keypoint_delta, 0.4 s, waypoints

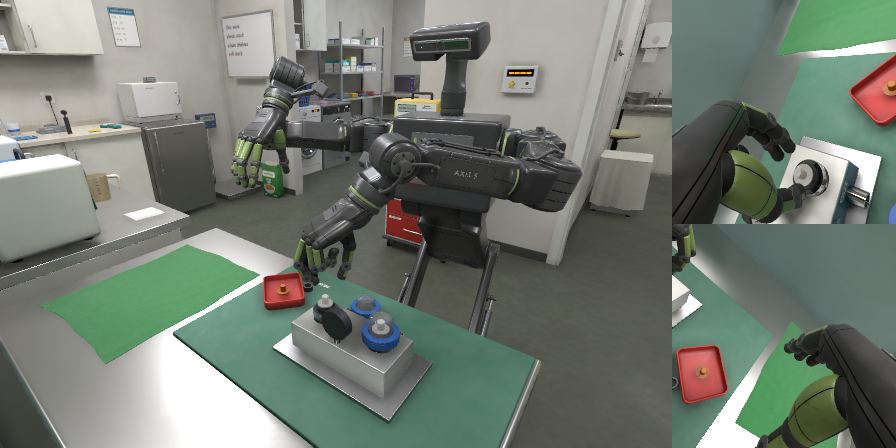R -148 210 766, 0 100 0, -52 0 -85, 96, tips 15 -12 123, 21 106 124, 4 106 125, -13 107 122, -28 104 102. L -19 320 535, 1 100 0, 99 -1 14, 31, tips 15 -24 124, 24 -70 125, 7 -70 125, -10 -40 66, -21 -39 59. Camera 1289, -1 39 92, 100 2 0

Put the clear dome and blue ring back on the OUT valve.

R501500500499499501499499501 L554510559519501494478500502t500510500i500490500m500490500r500500499l500500499
